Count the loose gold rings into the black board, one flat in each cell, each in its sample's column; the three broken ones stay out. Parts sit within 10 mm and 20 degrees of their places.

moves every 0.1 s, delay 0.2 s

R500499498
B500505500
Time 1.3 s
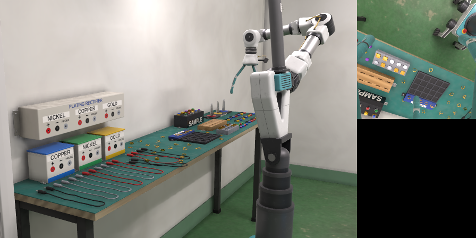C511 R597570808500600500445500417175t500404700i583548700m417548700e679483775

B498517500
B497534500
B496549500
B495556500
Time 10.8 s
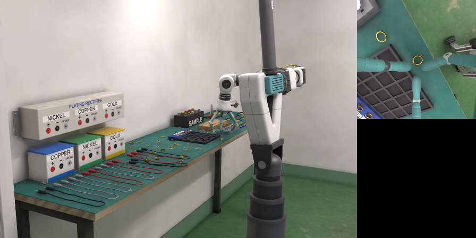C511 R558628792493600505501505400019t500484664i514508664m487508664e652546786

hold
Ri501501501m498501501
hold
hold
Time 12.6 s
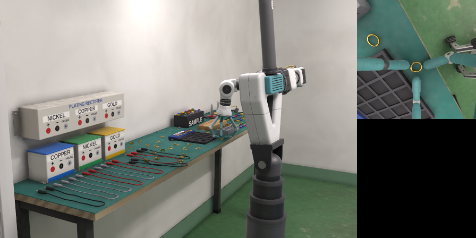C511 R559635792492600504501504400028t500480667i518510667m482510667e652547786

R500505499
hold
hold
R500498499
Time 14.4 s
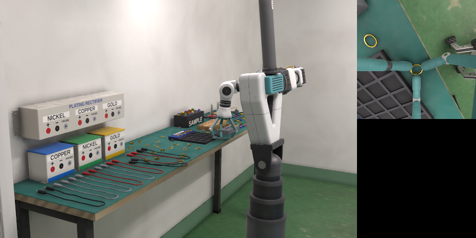C511 R559637792492600504502504400018t500485668i514508667m486508668e651547786

Ri496498499
Rt500502500
hold
hold
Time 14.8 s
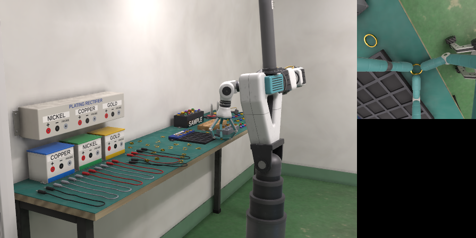C511 R558637792492600504502504400017t500486666i513507666m487507666e651547786

R500493499
R497486501
R487479510
R474476521i498499499m502499499
R458480535m501499500
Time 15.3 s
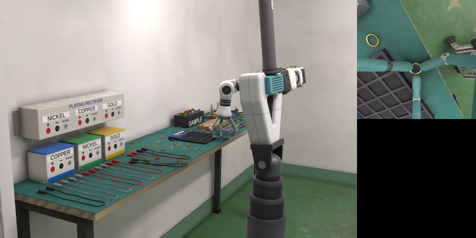C511 R558635792492600504502504400016t500486667i512507667m488507666e652547786

R446486545
R440493549m501498500
R441498549i499499500
R448503542e444506512
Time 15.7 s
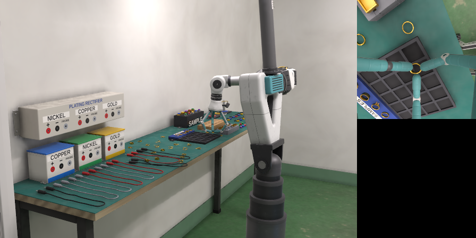C511 R545629803492600503502504400016t500486667i512507667m487507667e641549790

R459508534t500502498m502499498e454506508
R474511522t500503498i497498498m504498498
R486512511t500502499i498498499m503499499
R495509504t500501500i499499499m501499500
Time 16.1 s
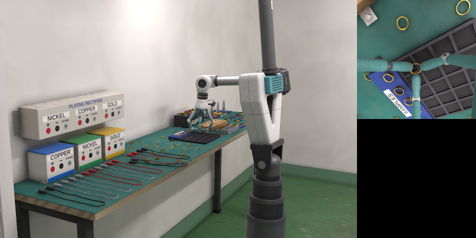C511 R529631817493600503502503400016t500486666i512507667m487507667e623551795

Rt500499500i501500500m499500500
Rt500498500i501501500m498501500
Rt500497500i502502500m497501500
Rt500496500i504502500m497502500
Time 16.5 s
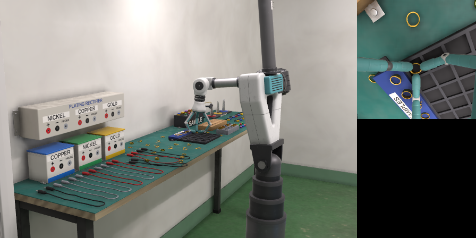C511 R526634819492600504502504400016t500486666i513507667m487507667e619553795

Ri503502500
hold
hold
hold
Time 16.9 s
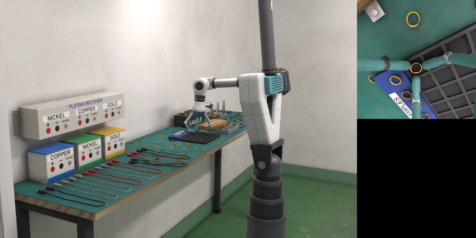C511 R526634819492600504502504400025t500481666i516509667m484509667e619553795

R502491499t500500501i501501501
R505484502
R517481510498500500500
R529484519496500500500
R537491526494500500500
R537496526494500500500m500501501
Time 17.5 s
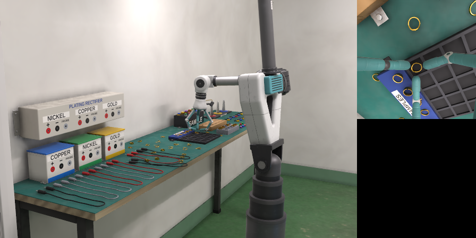C511 R529630821492600503502503400025t500481667i517510668m484509667e620552795

R530499521
R522501514498500500500
R514501507499500500500t500499500
R507500503
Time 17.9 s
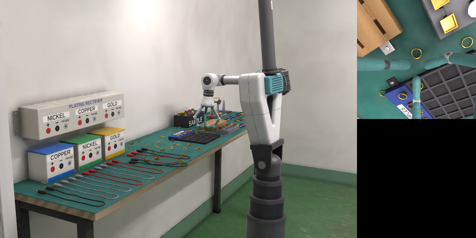C511 R540629828492600497502497400026t500481667i517510668m484510668e627551794

hold
hold
hold
R500504498
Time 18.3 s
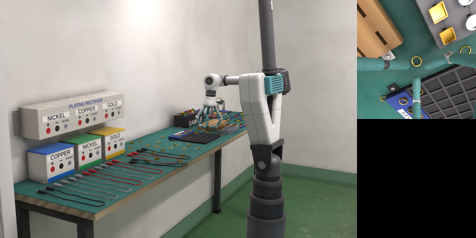C511 R542630830492600496502496400026t500480667i517510668m484510668e629551794

R500510498
R500515498499500499500
R500516498
R500513498
R500510498
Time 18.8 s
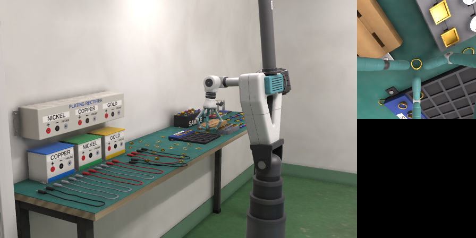C511 R542633830493600496502496400026t500480667i517510668m484510668e629552794

R500506498
R500503499
hold
hold
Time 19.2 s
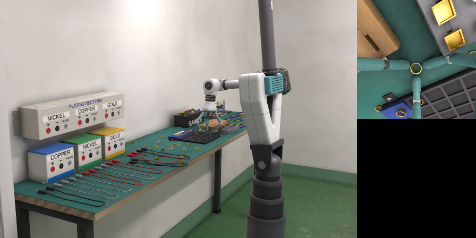C511 R542637830493600495502495400026t500480667i517510668m484510668e628553794

Rt500504501i496497500m505497500
hold
Rt500504501i495497500m505497500
Rt500500499i499499499m501499499
Rt500502498i496498497m504498497
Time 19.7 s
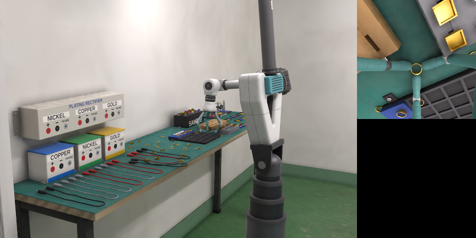C511 R542637830493600496502496400018t500484668i514508668m487508668e628553794

hold
hold
hold
R500494498
R500488497
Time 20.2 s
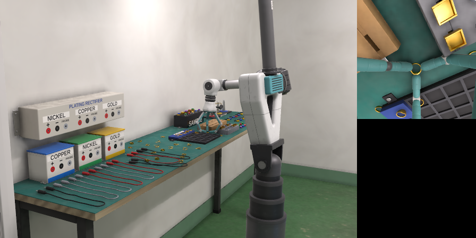C511 R542637830493600495502496400016t500486666i513507666m488507667e627553794

R497479491500498500500
R492474483500494500500
R486478470500490500500
R481487460500486500500
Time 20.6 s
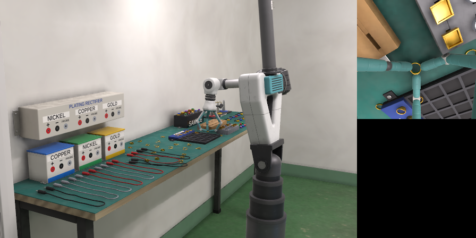C511 R542635829493600495503496400016t500485666i513507666m488507667e628553794

R481499460500487500500e493500501
R484508466500489500500e492501501
R491512479
R496512488i498499499m501499499
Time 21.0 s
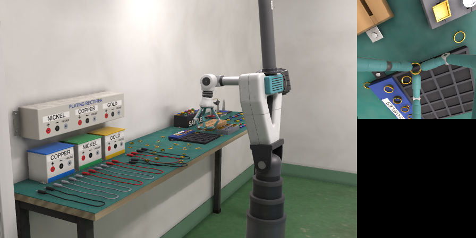C511 R537630819494600495515496401016t500485666i513507666m488507667e627552794

R499508495t500501500i499500500m501500500
R500504498t500499500i501500500m499500500
Rt500498500i501501500m499501500
Rt500497500i502501500m498501500
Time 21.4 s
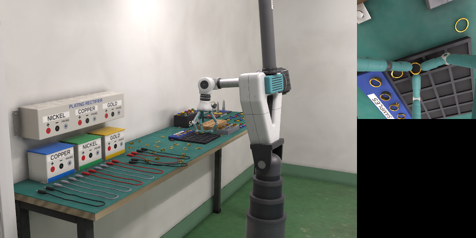C511 R535634814494600494520496402016t500485666i513507667m488507667e625552794

Ri503502500m496502500
Rt500498501
Ri501501501m497502501
hold
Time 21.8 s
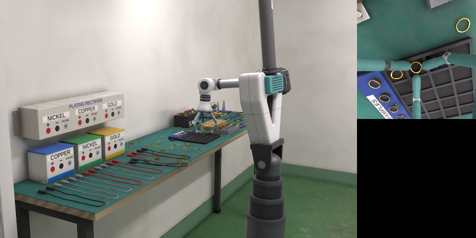C511 R535634814494600494520496402021t500482666i515509667m486508667e625552794

Ri500500501
Rt500499501
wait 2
R499491495500499500500
R497484489501495500500
R490481471503486501500t500499500
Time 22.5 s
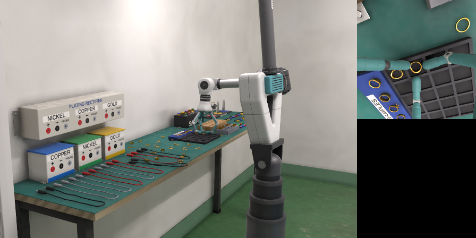C511 R535634814494600494520496402025t500481667i516509668m483510668e625552794

R483484453505475501500
R478490439507465500500
R476495434508458499500
R477497435509454499500
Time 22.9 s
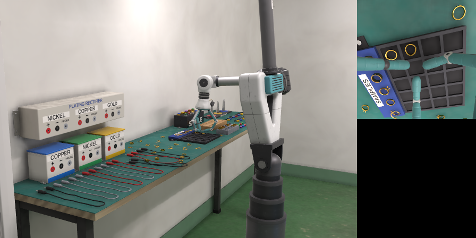C511 R532629805494600497536499407026t500480668i516509668m483510668e625551794

R477498436508452498500
R478498436508452497500e463501502
R477499435508454496500e458499502
R479499439507460497500
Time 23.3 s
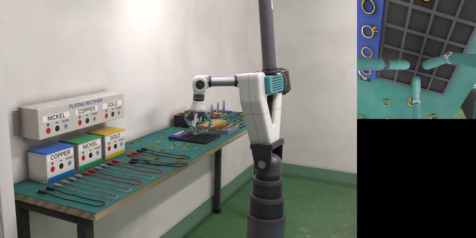C511 R524629785495600504577506436026t500480668i516509668m483510668e617552795

R481500445506468497500
R486500457504478498500
R489501468502486498500
R494500481501493499500
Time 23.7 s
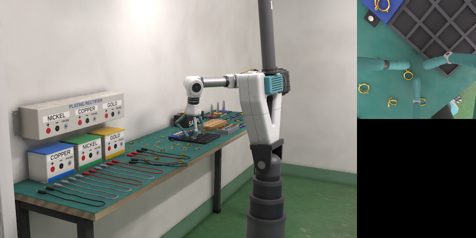C511 R518629767496599510597506475026t500480668i516509668m483510668e603552795

hold
hold
hold
hold
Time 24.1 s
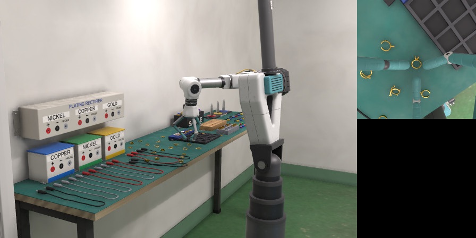C511 R515629761496599511599505484026t500480668i516509668m483510668e596553795

R500505499
R501511499
R501516499
R501516499
R500513499500499500500
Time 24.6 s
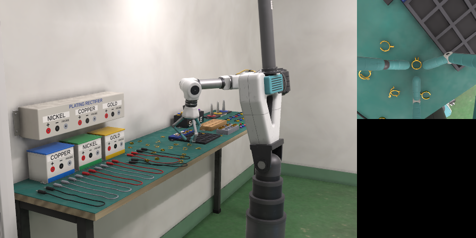C511 R515631761496599511599505484026t500480668i516509668m483510668e596553795

R500510499
R500507499
R500504499500500500500
hold
